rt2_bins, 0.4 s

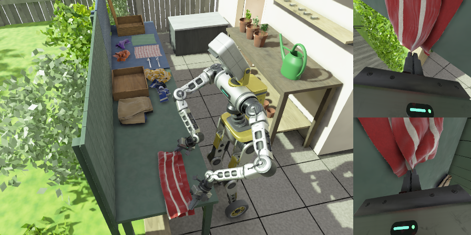R 418 -23 837, 53 -41 -74, 76 -14 63, 2. L 489 388 837, 64 20 -74, -76 13 -63, 2. Base. Camera 777 1028 2112, -25 -71 -66, -94 35 -3

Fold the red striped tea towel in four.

0 127 128 127 128 128 128 255 127 128 127 129 128 128 255 128 128 128
